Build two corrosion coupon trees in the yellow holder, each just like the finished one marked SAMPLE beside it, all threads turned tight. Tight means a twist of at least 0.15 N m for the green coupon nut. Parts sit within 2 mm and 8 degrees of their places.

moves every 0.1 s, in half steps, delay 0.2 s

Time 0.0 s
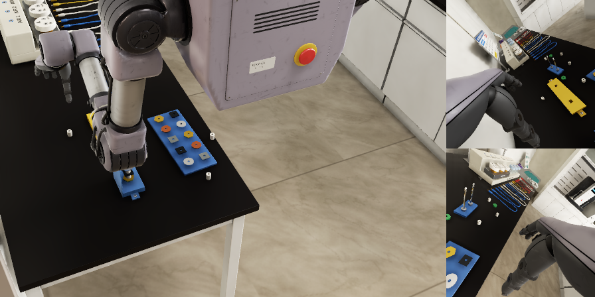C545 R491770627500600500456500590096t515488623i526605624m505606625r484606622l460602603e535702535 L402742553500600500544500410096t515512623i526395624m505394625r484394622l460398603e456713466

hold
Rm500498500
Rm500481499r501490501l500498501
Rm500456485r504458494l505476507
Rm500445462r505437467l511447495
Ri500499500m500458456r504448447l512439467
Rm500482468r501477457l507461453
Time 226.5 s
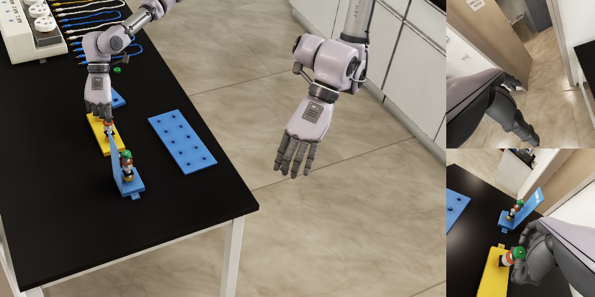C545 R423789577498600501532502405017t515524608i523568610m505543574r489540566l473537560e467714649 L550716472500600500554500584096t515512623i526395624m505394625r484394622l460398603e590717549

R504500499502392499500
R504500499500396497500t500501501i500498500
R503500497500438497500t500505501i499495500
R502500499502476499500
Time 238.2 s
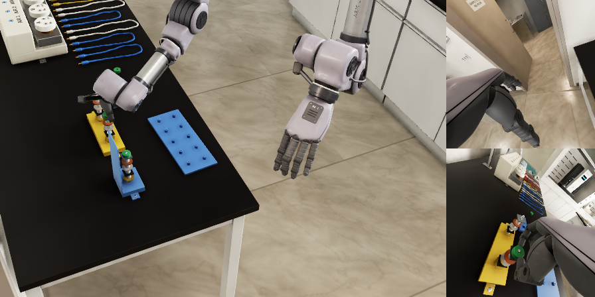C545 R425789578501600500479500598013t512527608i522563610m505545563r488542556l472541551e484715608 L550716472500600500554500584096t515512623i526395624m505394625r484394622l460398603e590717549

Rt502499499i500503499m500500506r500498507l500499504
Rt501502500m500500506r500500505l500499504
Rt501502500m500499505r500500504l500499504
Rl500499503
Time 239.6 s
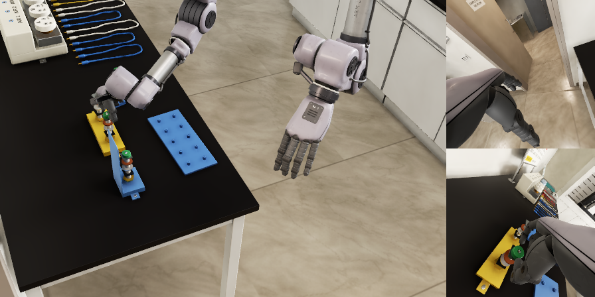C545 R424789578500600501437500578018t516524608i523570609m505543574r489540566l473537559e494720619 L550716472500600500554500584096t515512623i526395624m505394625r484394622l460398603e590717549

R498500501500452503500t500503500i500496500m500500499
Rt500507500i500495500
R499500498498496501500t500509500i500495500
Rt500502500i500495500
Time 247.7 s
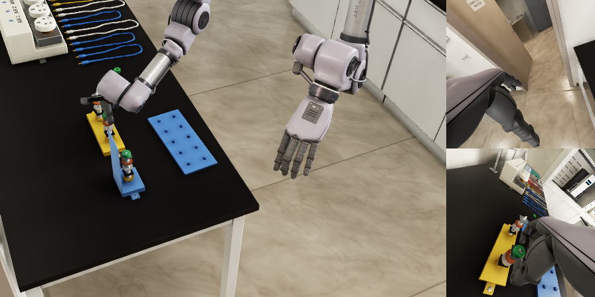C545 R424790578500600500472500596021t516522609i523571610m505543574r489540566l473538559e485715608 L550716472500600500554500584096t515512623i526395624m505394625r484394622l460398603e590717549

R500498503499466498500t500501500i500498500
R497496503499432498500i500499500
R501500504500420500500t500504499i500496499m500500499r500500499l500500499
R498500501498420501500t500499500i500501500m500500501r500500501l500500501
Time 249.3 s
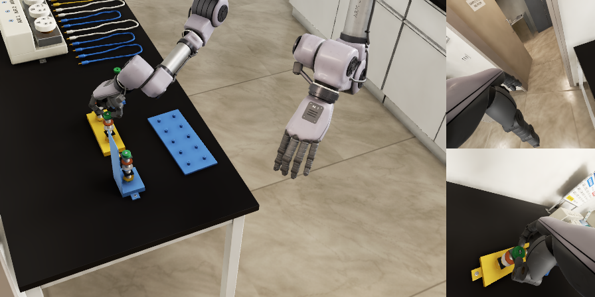C545 R424789578500600500407500537010t515527607i522562609m505543572r489540563l473538557e499722629 L550716472500600500554500584096t515512623i526395624m505394625r484394622l460398603e590717549

Rm500500497r500500497l500500498
Rm500500497r500500497l500500498
hold
Ri499493497m500500497r500501497l500501498
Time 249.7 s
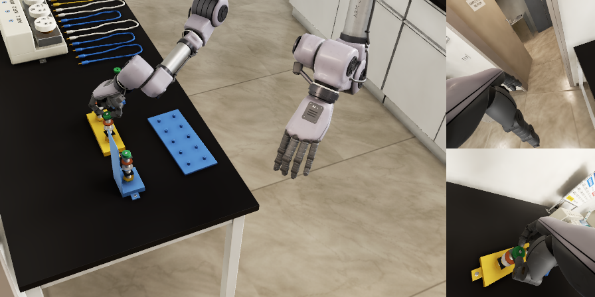C545 R424789578500600500407500537010t515528608i522562609m505543567r489540559l473538555e499722629 L550716472500600500554500584096t515512623i526395624m505394625r484394622l460398603e590717549

hold
hold
R502502499499542498500t501511497i499489495m500501499r500502500l500501499
R504502499499584498500t503518493i499483491
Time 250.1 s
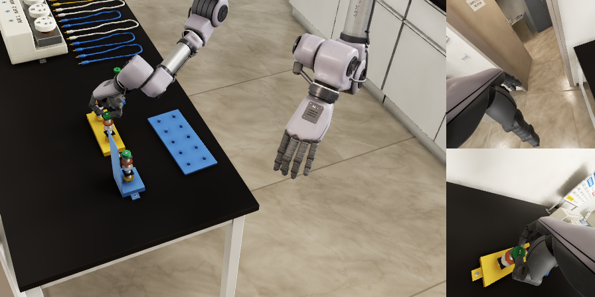C545 R424790579500600500409500541010t515528608i522561609m505543565r488541557l473538553e499722629 L550716472500600500554500584096t515512623i526395624m505394625r484394622l460398603e590717549

R503500495500600500500t504519492i499482490m500501499r500501500l500501499
R506500498502600499500t506520491i499481488m500501499r500501499l500501499
R506502501503580497500t509520491l500501499
R506502501502554499500t511520491
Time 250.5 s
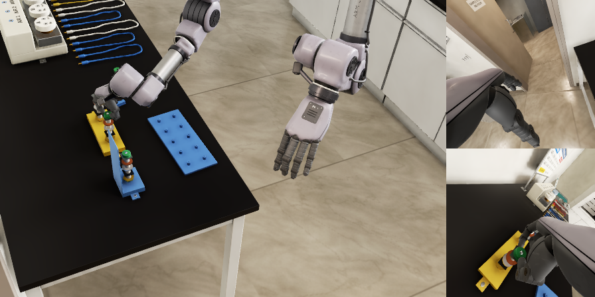C545 R424789578499600499450501586009t508529608i522561610m505545564r488543557l472540552e490718614 L550716472500600500554500584096t515512623i526395624m505394625r484394622l460398603e590717549

R506500501502528499500m500500499
hold
Rt514520490i499481488
hold
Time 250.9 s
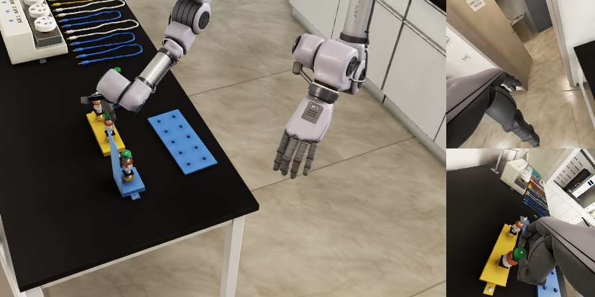C545 R424789578500600500472500596009t507529608i522561610m505545563r488543556l472540551e486716609 L550716472500600500554500584096t515512623i526395624m505394625r484394622l460398603e590717549

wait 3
Rt515521490
hold
hold
Rt508511496i499489495
Rt499500500i500499500
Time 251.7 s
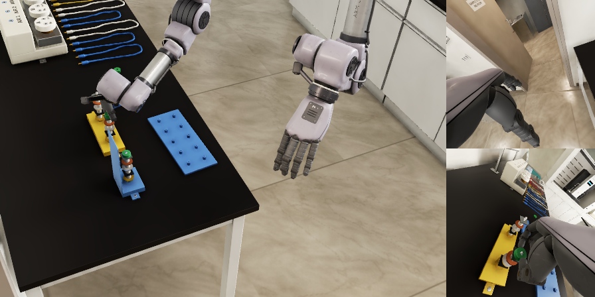C545 R424789578500600500471500596009t507529608i522560610m505545563r488543556l472540551e486716609 L550716472500600500554500584096t515512623i526395624m505394625r484394622l460398603e590717549

Rt500499500i500501500
hold
R500502500t501499500i500502500
Rt500498500i500502500
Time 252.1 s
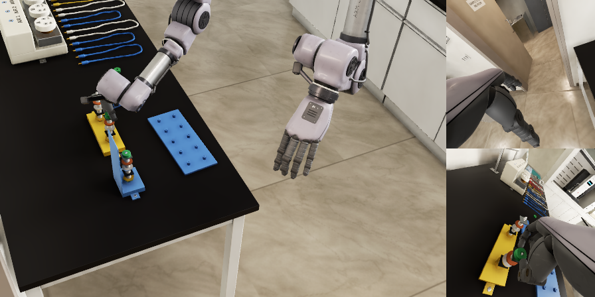C545 R425789578500600500472500596010t506528608i522561610m505545563r488543556l472540551e486716609 L550716472500600500554500584096t515512623i526395624m505394625r484394622l460398603e590717549

Rt501494501i501506500m500500501
Rt505491501i501510499m500499505r500498504l500498504
Rt507495500i501508500m500498507r500499505l500499504
Rt506499500i500504500m500498508r500499505l500499505
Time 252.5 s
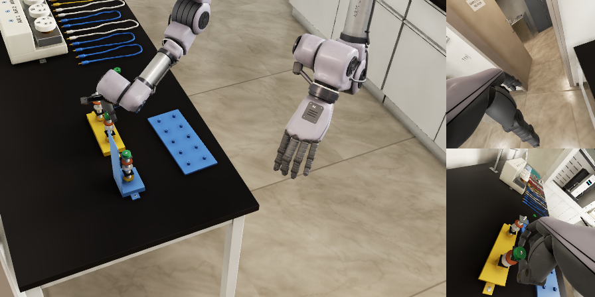C545 R425790578500600500472500596016t507524609i523565610m505545563r488543556l472540551e486716609 L550716472500600500554500584096t515512623i526395624m505394625r484394622l460398603e590717549

Rt504502499m500500506r500499505l500499504
Rm500501504r500499504l500499504
Rr500499504
Rt501500500m500500502
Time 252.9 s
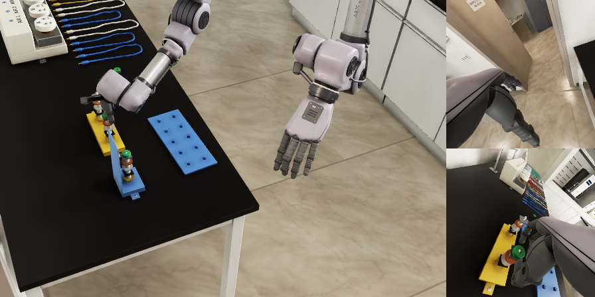C545 R425789578500600500472500596021t514521608i523571610m505543572r489541563l473538557e486716609 L550716472500600500554500584096t515512623i526395624m505394625r484394622l460398603e590717549

hold
hold
R500480500
R501464507
R495474542500492500500
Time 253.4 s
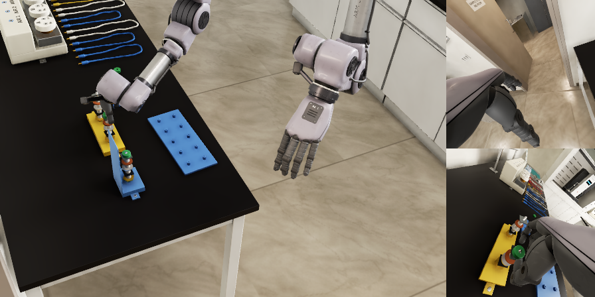C545 R425789578500600500472500596021t515522608i523571610m505543574r489541566l473538559e486716609 L550716472500600500554500584096t515512623i526395624m505394625r484394622l460398603e590717549

R493494580500482500500
R492508602500478500500
R491514600500478500500
R489518598500480500500
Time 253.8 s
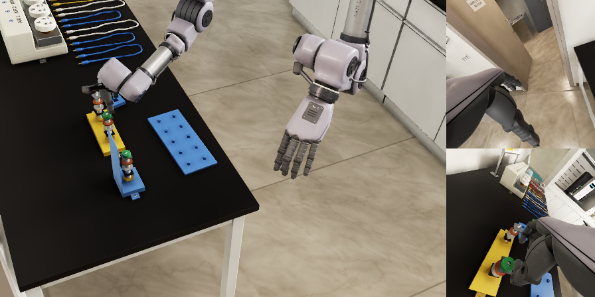C545 R424785589500600500464500593021t515522608i523571610m505543574r489541566l473538559e490720625 L550716472500600500554500584096t515512623i526395624m505394625r484394622l460398603e591717549

R491520597500480500500
R492522599500478500500
R491522597500478500500
R489524598500478500500
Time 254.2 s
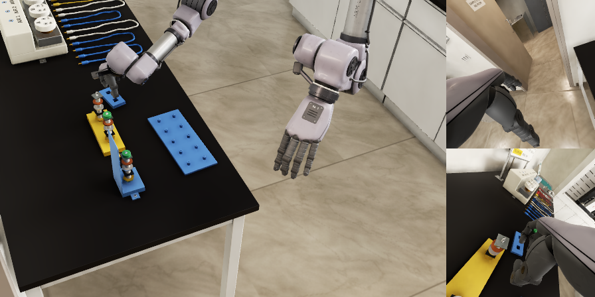C545 R421789611500600500450500586021t515522608i523571610m505543574r489541566l473538559e491721647 L550716472500600500554500584096t515512623i526395624m505394625r484394622l460398603e591717549

R489524598500480500500
R491526597500480500500
R491528597500478500500
R493528596500478500500
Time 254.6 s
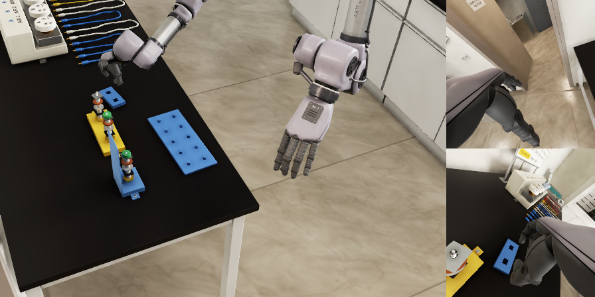C545 R419794632501600500436500577021t515522608i523571610m505543574r489541566l473538559e491716668 L550716472500600500554500584096t515512623i526395624m505394625r484394622l460398603e591717549

R491530597498480501500
R491532594498480501500
R492534592500478500500
R492540592501478502500
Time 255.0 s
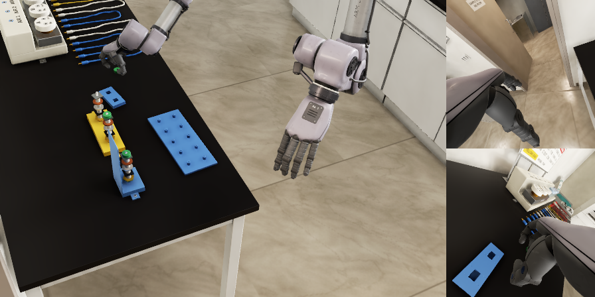C545 R417801653501600500425501566021t515522608i523571610m505543574r489541566l473538559e489708683 L550716472500600500554500584096t515512623i526395624m505394625r484394622l460398603e591717549

R491542584500480503500
R494544566500484500500
R495540542500488500500
R500532516
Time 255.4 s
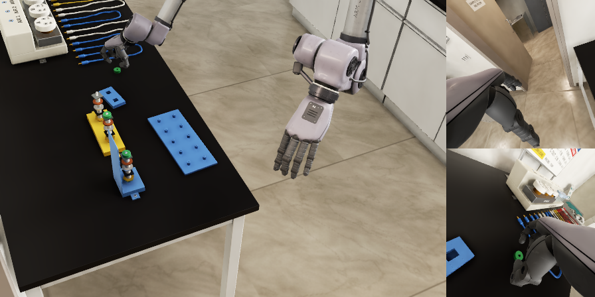C545 R415809673500600500415500553021t515522608i523571610m505543574r489541566l473538559e488705687 L550716472500600500554500584096t515512623i526395624m505394625r484394622l460398603e590717549

R501522504500498500500
R500510500
hold
hold
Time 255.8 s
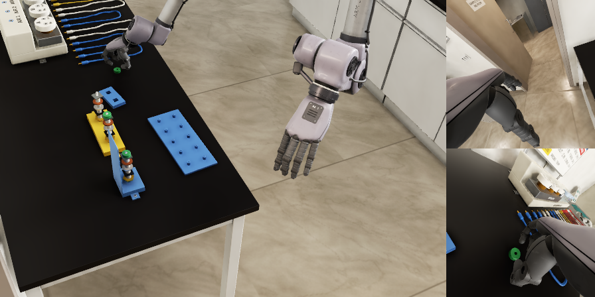C545 R415816676501600500413501549021t515522608i523571610m505543574r489541566l473538559e487707684 L550716472500600500554500584096t515512623i526395624m505394625r484394622l460398603e590717549

hold
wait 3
R500512500
R497522500t500501500i500498500
R499522498t500505500i499495500
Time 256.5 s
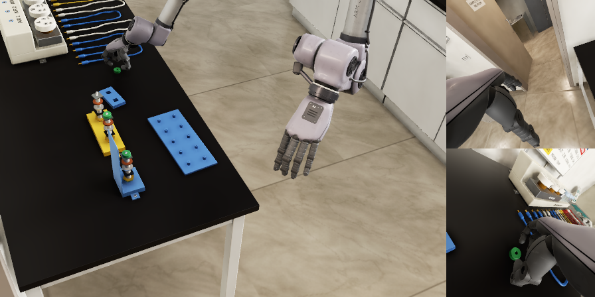C545 R415816676500600500413500549021t515522608i523571610m505543574r489541566l473538559e487708682 L550716472500600500554500584096t515512623i526395624m505394625r484394622l460398603e590717549

R500518500t500508500i499491500
R501510502t500511500i499495500
Rt500508500i499495500
Rt500495500i500498499
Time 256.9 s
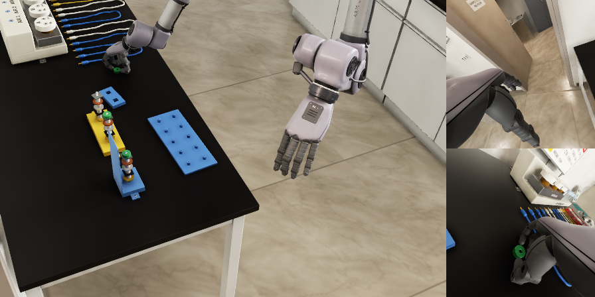C545 R415821676500600500413500549012t515527608i523565610m505543574r489541566l473538559e486710678 L550716472500600500554500584096t515512623i526395624m505394625r484394622l460398603e590717549

Rt501495499i500495498m500500499r500500499l500500499
Rt501499498i499493496m500500497r500500497l500500497
Rt501504498
Rt501507498i500495499m500500497r500500497
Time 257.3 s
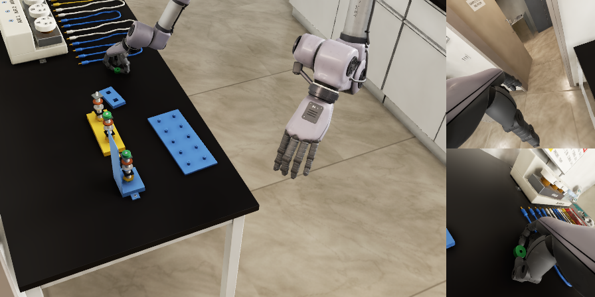C545 R415821676500600500413500549013t515525608i522562609m505543574r489541565l473538559e486710678 L550716472500600500554500584096t515512623i526395624m505394625r484394622l460398603e590717549

Rt500507498i499494499m500500497r500500497l500500498
R500498500m500500497l500500498
R500488500t501507498i500493497m500500497r500500497l500500498
R497474500503496500500m500500497l500501498
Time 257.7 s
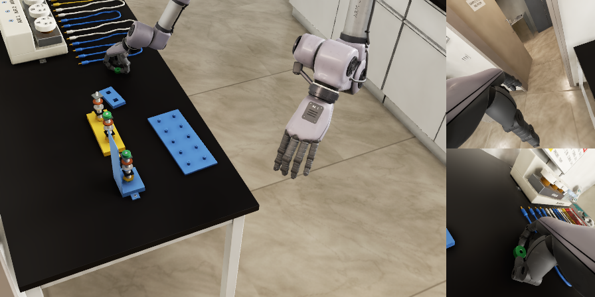C545 R415821676500600500413500549010t515527608i522561610m505544570r489541561l473538556e486710678 L550716472500600500554500584096t515512623i526395624m505394625r484394622l460398603e590717549

R487448493520482489500m500500497r500501497l500501498
R480430485538466477500
R482432478546454465500m500500497r500501498l500501498
R492444478546452458500
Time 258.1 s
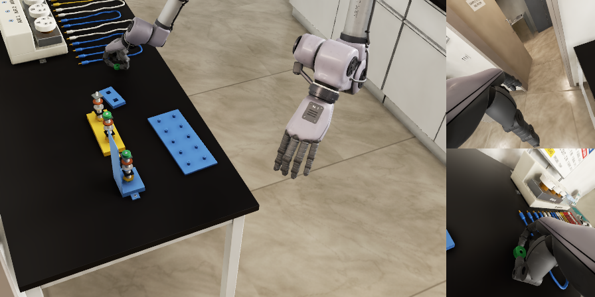C545 R413812676505599510409500541010t515528608i522561610m505544566r488541558l473539553e485705685 L551716472500600500554500584096t515512623i526395624m505394625r484394622l460398603e591717549

R497452474541450452500m500501498r500501499
R497458471537450450500
R500462469530450448500
R504464466524450444500
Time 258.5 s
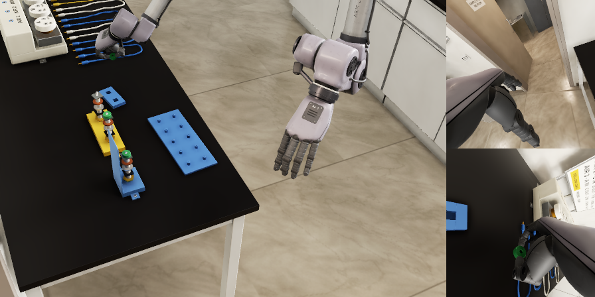C545 R413800672524585546403523509010t515528608i522561610m505544563r488542556l472540551e478704685 L550716472500600500554500584096t515512623i526395624m505394625r484394622l460398603e590717549

R504466461519448444500
R505468458515446442500
R505470458509446444500
R504470453503444443500
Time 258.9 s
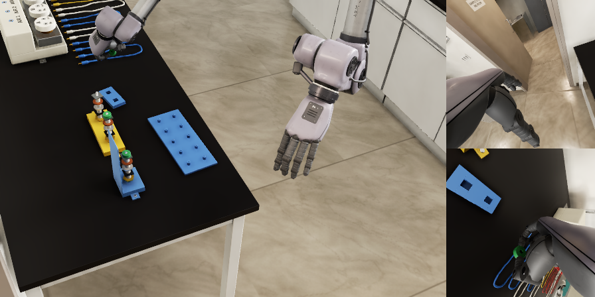C545 R414791665532564570422560481010t515528608i522561610m505545563r488543556l472540551e472705679 L550716472500600500554500584096t515512623i526395624m505394625r484394622l460398603e590717549

R502474452499444444500
R501478450494444445500
R500480449490442446500
R497482448485442450500
